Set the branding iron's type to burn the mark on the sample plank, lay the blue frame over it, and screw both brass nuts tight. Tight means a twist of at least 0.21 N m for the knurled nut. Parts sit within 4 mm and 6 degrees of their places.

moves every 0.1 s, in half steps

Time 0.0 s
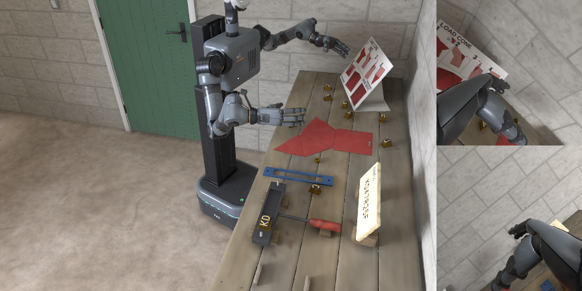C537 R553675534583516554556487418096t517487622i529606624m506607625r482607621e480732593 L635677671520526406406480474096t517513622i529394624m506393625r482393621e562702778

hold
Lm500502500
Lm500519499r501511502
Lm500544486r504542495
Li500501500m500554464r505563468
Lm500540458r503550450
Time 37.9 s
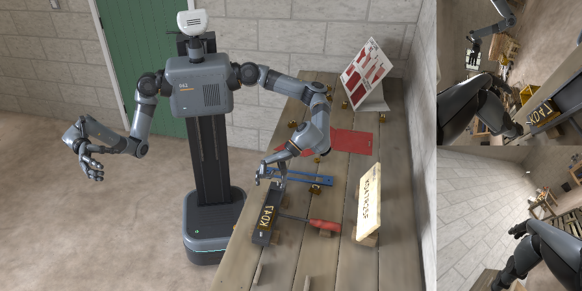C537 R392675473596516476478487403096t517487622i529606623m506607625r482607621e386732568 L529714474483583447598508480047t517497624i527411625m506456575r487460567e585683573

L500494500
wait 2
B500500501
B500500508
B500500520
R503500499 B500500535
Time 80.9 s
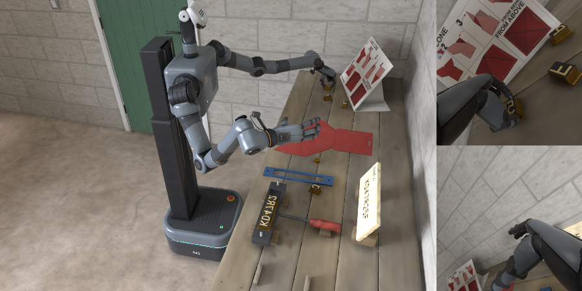C537 R559675512553516583585487449096t517487622i529606623m506607625r482607621e468732535 L646756730507598516401505516017t516478623i525434625m506456573r487460565e535704698

L500496500t502484497i499515496m500500497r500500497
L500482500m500500497r500500497
L497464501m500500497r500500497
L494444498i499515495m500500497r500500497
L484428495
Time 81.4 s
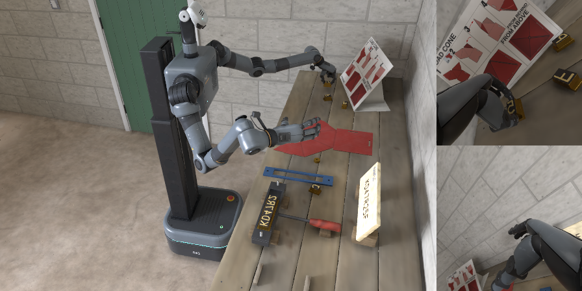C537 R559675512553516583585487449096t517487622i529606623m506607625r482607621e468732535 L645748729507598516401505516016t516478623i525434625m506456568r487460560e534705700

L464422489m500500497r500499497
L444428484
L428446478m500500497r500499498
L423466475
L436484478
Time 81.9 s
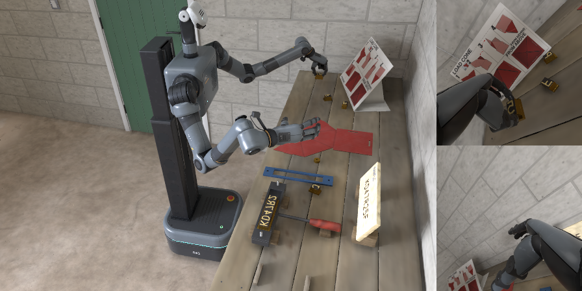C537 R559675512553516583585487449096t517487622i529606623m506607625r482607621e468732535 L628733724508598517402505516016t516478623i525434625m506456565r487458557e521716705

L455492486m500499499r500499499
L478498493
L494500498
hold
hold
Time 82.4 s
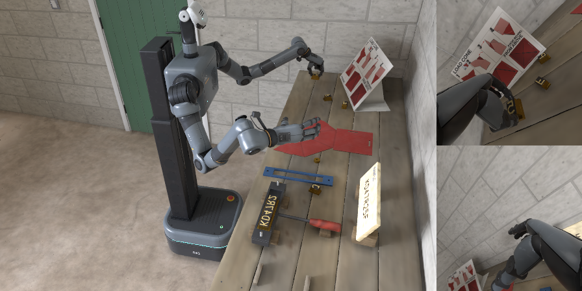C537 R559675512553516583585487449096t517487622i529606623m506607625r482607621e468732535 L624733723507598516401505516017t516478623i525434625m506455564r486457556e516719706

hold
hold
L499498497
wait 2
L498496499t504485496
hold
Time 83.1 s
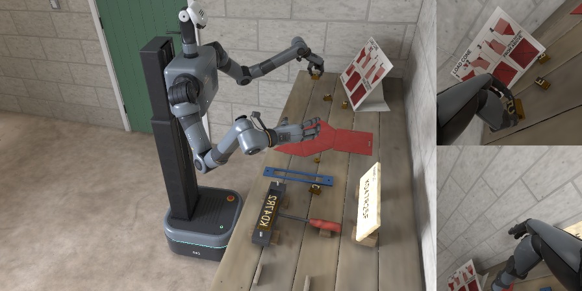C537 R559675512553516583585487449096t517487622i529606623m506607625r482607621e468732535 L624733722507598516401505517017t516478623i525434625m506455564r486457556e516719706

hold
R498496499 L500496500
R498486499e500486500 L500484500e502488494
R500470500e499470502 L498468499e500470496
R498458499e500458500 L498454499e500458500
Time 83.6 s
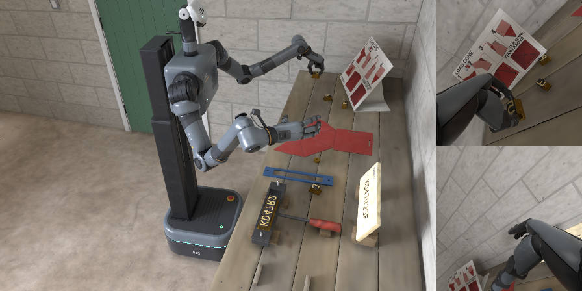C537 R559673512553516583585487449096t517487622i529606623m506607625r482607621e468729534 L624730722507598516401505516017t516478623i525434625m506455564r486457556e517716705

R497448501e502456497 L498446499e503456502
R497450501e503456495 L498448499e504458500
R500458500e501460498 L500456500e500460500
R501462498e499462502 L500462500e500460500
R500460500e499460502 L500460500e500460500
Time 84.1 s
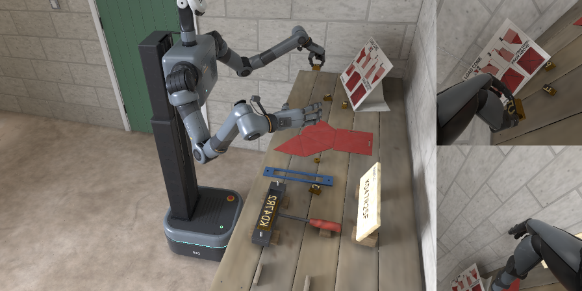C537 R559660512553516583585487449096t517487622i529606623m506607625r482607621e468717534 L624718722507598516401505517017t516478623i525434625m506455564r486457556e517705706

R497458501e500460500 L498456499e500460500
R498462499e499462502 L498458499e500460500
R498464499e499462502 L500460500e500460500
R500470500e497464505 L500468500e498464499
R500482500e496474507 L500480500e497474498
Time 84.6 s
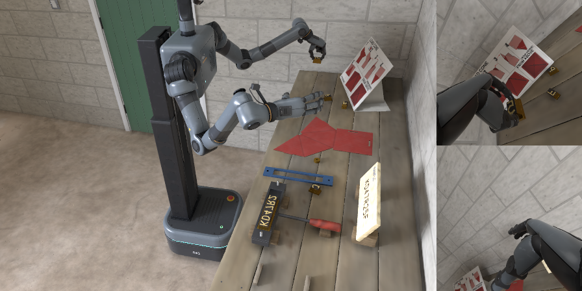C537 R559649512553516583585487449096t517487622i529606623m506607625r482607621e468706534 L624706722507598516401505517017t516478623i525434625m506455564r486457556e517694705

hold
L498498499
hold
hold
hold
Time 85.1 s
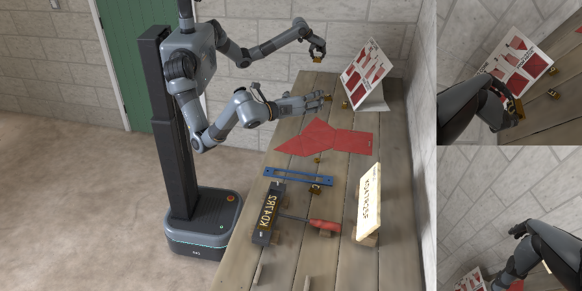C537 R559648512553516583585487449096t517487622i529606623m506607625r482607621e468705535 L624706722507598516401505517017t516478623i525434625m506455564r486457556e517693705

B500500497
B500500491
B500500482
B500500471
R496500495 L500496496 B500500462
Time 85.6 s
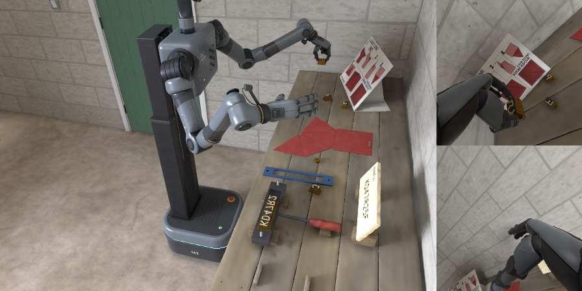C537 R552648505558517580581487444096t517487622i529606623m506607625r482607621e463705534 L630706711508598515403505523017t516478623i525434625m506455564r486457556e520693702

L499496494 B500500454
B500500448
L499496497 B500500442
B500500435
R497500498 B500500430
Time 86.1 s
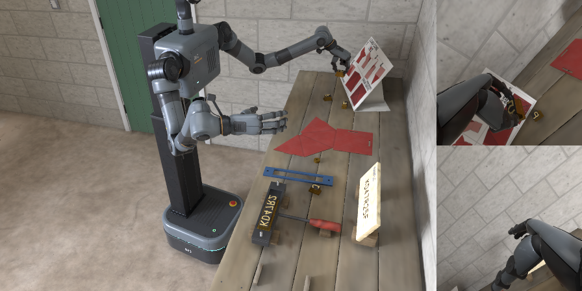C537 R523648484574517565567487427096t517487622i529606623m506607625r482607621e444705531 L645706667511598513410505544017t516478623i525434625m506455564r486457556e535692684

B500500426
L498496496 B500500422
R497498501 B500500419
R497498501 B500500419
B501500420
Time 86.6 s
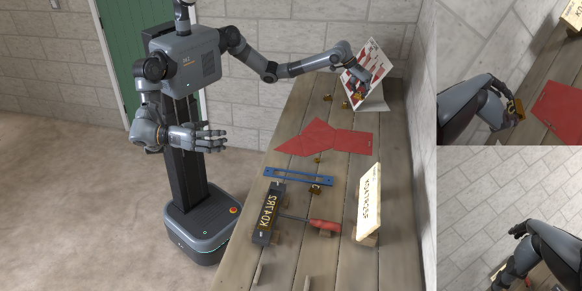C537 R482648467589516543545487412096t517487622i529606623m506607625r482607621e417705535 L649706612515598510425504566017t516478623i525434625m506455564r486457556e549692654

L499498502 B501500421
B500500424
B500500427
B500500432
B500500438
